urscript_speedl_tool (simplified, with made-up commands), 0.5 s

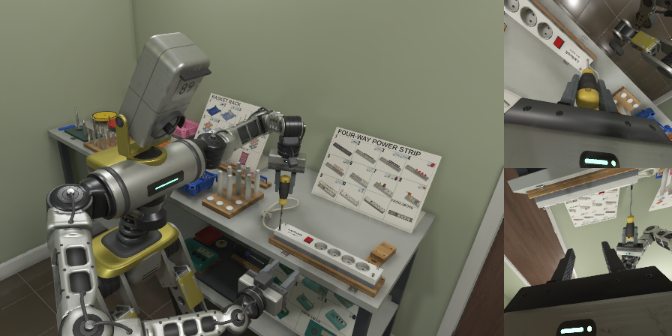R 119 648 721, 62 0 78, -78 1 62, 50. L 133 578 1017, 0 100 0, -99 0 17, 33. Base. Camera 793, 2 45 89, 100 -5 0

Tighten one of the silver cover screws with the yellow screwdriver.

right: speedl(in_tool([0.000, 0.000, 0.000, 0.00, 0.00, 0.00]), a=5)
right: rq_move(138)
left: speedl(in_tool([0.001, 0.000, 0.000, 0.00, 0.00, 0.67]), a=5)
left: rq_move(202)
set_base([0.000, 0.000, 0.000])
